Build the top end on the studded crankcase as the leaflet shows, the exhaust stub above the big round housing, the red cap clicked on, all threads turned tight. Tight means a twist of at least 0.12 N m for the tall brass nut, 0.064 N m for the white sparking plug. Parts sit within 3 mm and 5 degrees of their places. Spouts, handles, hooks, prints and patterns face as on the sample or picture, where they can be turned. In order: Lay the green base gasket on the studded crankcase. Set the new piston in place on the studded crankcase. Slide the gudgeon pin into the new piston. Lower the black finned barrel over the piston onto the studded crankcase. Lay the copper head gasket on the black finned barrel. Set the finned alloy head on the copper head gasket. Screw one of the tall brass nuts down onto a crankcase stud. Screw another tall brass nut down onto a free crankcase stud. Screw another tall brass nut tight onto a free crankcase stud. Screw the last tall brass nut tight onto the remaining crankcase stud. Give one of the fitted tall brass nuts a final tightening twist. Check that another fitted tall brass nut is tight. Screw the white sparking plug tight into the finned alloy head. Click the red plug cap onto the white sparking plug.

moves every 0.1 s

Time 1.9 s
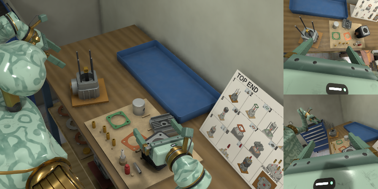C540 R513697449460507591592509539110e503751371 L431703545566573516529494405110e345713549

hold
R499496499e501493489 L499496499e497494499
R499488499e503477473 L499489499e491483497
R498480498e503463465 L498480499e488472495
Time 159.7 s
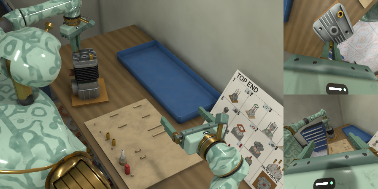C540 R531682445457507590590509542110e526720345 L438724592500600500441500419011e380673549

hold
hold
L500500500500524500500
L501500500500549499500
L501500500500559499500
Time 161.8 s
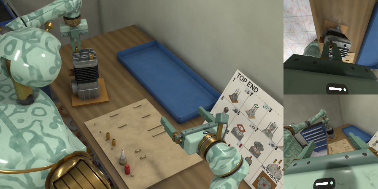C540 R531682445457507590590509542110e526720344 L438724592501600500599499513011e381683549

L500500499500559500500
L500500500500559500500
L500500500500559499500
L500501500500559499500
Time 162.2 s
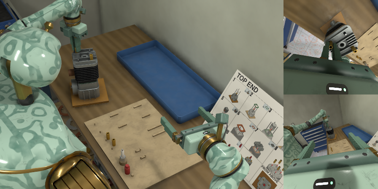C540 R531682445457507590590509542110e526720345 L438724592501600500574500432011e382686549

L500501500500556500500
L500501500500535499500
L500501500500513499500
hold
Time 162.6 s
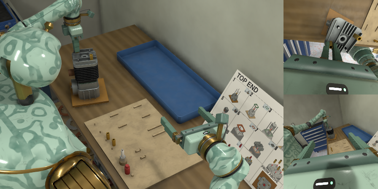C540 R531682445457507590590509542110e526720344 L438724592501600500538500408011e383688549

hold
L500500500500500500500
hold
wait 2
L500500500500500500500
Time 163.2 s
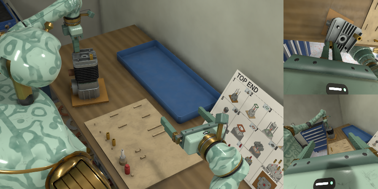C540 R531682445457507590590509542110e526720345 L438724592500600500538500407011e383688549

hold
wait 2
L500500500500500500510
hold
hold
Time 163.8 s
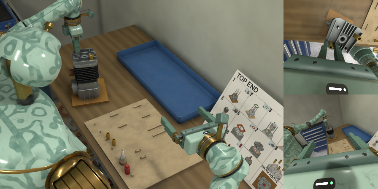C540 R531682445457507590590509542110e526720344 L438724592500600500538500407021e383688549

hold
hold
L499499499500484499500
L500500499500460499500
L499500500500445500500
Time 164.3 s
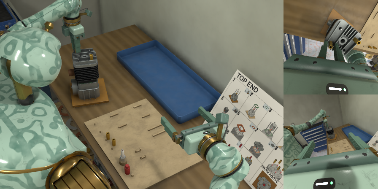C540 R531682445457507590590509542110e526720345 L438724592501600500553499415021e382687549

L499500500500441500500
L500499500500441500500
L500499499500441500500
L500499499500441500500
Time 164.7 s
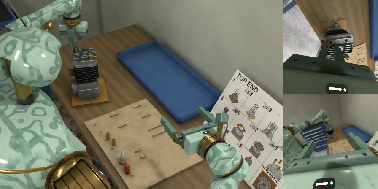C540 R531682445457507590590509542110e526720345 L438724592501600500600499496021e381684549

L500500500500441500500
L500500500499441500500
L500500500499441500500
L500499500500441500500
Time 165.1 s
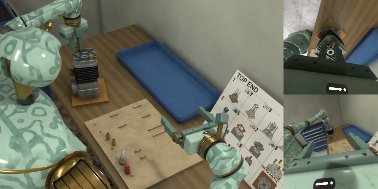C540 R531682445457507590590509542110e526720345 L438725592501600500567499574021e381682549

L500499499500441500500
L500499499500442500500
L500499500500442500500
L499500500499441500500
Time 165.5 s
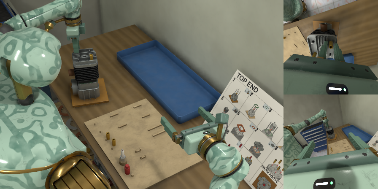C540 R531682445457507590590509542110e526720345 L438724592500600500487500599021e380680549

L499500500499441500500
L499499500500441500500
L500499500500441500500
L500499500500440500500
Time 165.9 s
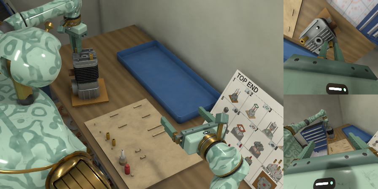C540 R531682445457507590590509542110e526720345 L438724592501600500416501554021e380678549

L500500500500441500500
L499500499500441500500
L499499499500440500500
L499499500500441500500
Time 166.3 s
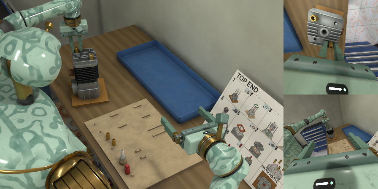C540 R531682445457507590590509542110e526720345 L438725592500600500405500469021e380676549

L500499500500442500478
L500500499500456499500
L500500499500479499500
hold
